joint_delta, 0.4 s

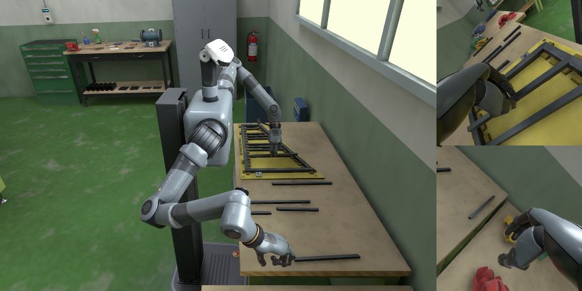R joints -37 35 54 133 78 -83 -22, 300 -518 177, 5 1 -100, 98 18 5, 41, tips 17 18 124, 26 76 125, 6 76 125, -13 41 66. L joints 4 108 -32 133 133 -36 -81, 337 272 61, 2 -6 -100, -8 99 -6, 6, tips 16 -37 123, 25 -59 124, 6 -59 124, -13 -42 57. Torso joints 707. Base. Camera 231 -1091 909, -12 85 -51, 99 12 -4

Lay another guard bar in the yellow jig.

R500500500500500500500501t500500499i500501500r500500500 L498490496497486498506494t506465481i499517492m500517490r500501500 B500500500
